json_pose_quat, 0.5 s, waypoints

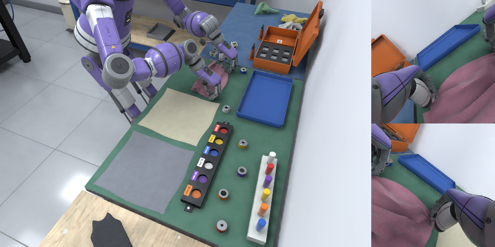R 491 -123 16, 1 -1 -100, 100 0 1, 0, tips 16 42 122, 21 56 125, 4 56 125, -12 53 122. L 502 77 14, 1 2 -100, -100 0 -1, 0, tips 16 -45 121, 21 -56 124, 4 -56 124, -13 -54 122. Base. Camera 723 -944 731, -27 63 -73, 92 39 0
{"right": {"position": [0.491, -0.123, 0.016], "rotation": [0.010, 0.708, 0.706, 0.000], "gripper": 0.000, "thumb": [0.016, 0.042, 0.122], "index": [0.021, 0.056, 0.125], "middle": [0.004, 0.056, 0.125], "ring": [-0.012, 0.053, 0.122]}, "left": {"position": [0.502, 0.077, 0.014], "rotation": [0.010, -0.707, 0.707, 0.002], "gripper": 0.000, "thumb": [0.016, -0.045, 0.121], "index": [0.021, -0.056, 0.124], "middle": [0.004, -0.056, 0.124], "ring": [-0.013, -0.054, 0.122]}, "base": [0.000, 0.000, 0.000]}

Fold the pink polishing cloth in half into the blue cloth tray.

{"right": {"position": [0.490, -0.123, 0.028], "rotation": [0.007, 0.708, 0.706, -0.005], "gripper": 0.001, "thumb": [0.016, 0.047, 0.120], "index": [0.021, 0.052, 0.123], "middle": [0.004, 0.055, 0.124]}, "left": {"position": [0.498, 0.078, 0.026], "rotation": [0.008, -0.707, 0.708, 0.007], "thumb": [0.016, -0.046, 0.121], "index": [0.021, -0.052, 0.123]}}
